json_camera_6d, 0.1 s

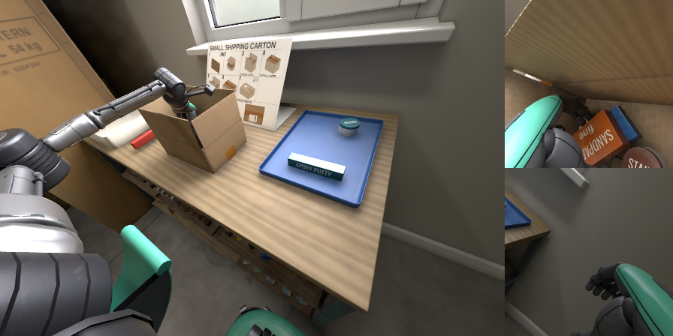R 513 9 214, 27 49 83, 34 -86 39, 61, tips 15 9 124, 21 85 125, 4 85 126, -12 85 122, -27 87 109. L -223 -140 656, 1 78 62, 18 61 -77, 65, tips 14 -6 124, 24 -87 126, 7 -87 126, -10 -40 62, -22 -40 57. Base. Head 34 31. Camera 373, -17 -70 -70
{"right": {"position": [0.513, 0.009, 0.214], "rotation": [-0.902, -0.174, 0.394, 0.337, -0.855, 0.394], "gripper": 0.061, "thumb": [0.015, 0.009, 0.124], "index": [0.021, 0.085, 0.125], "middle": [0.004, 0.085, 0.126], "ring": [-0.012, 0.085, 0.122], "little": [-0.027, 0.087, 0.109]}, "left": {"position": [-0.223, -0.140, 0.656], "rotation": [0.984, -0.122, 0.133, 0.180, 0.608, -0.773], "gripper": 0.065, "thumb": [0.014, -0.006, 0.124], "index": [0.024, -0.087, 0.126], "middle": [0.007, -0.087, 0.126], "ring": [-0.010, -0.040, 0.062], "little": [-0.022, -0.040, 0.057]}, "base": [0.000, 0.000, 0.000], "head": [0.602, 0.536]}

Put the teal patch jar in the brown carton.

{"right": {"position": [0.513, 0.009, 0.214], "rotation": [-0.902, -0.175, 0.394, 0.337, -0.855, 0.394], "gripper": 0.061, "thumb": [0.015, 0.009, 0.124], "index": [0.021, 0.085, 0.125], "middle": [0.004, 0.085, 0.126], "ring": [-0.012, 0.084, 0.122], "little": [-0.027, 0.087, 0.109]}, "left": {"position": [-0.225, -0.151, 0.646], "rotation": [0.983, -0.123, 0.133, 0.180, 0.608, -0.773], "gripper": 0.065, "thumb": [0.015, -0.006, 0.124], "index": [0.024, -0.086, 0.126], "middle": [0.007, -0.087, 0.126], "ring": [-0.010, -0.040, 0.064], "little": [-0.022, -0.040, 0.059]}, "base": [0.000, 0.000, 0.000], "head": [0.601, 0.535]}
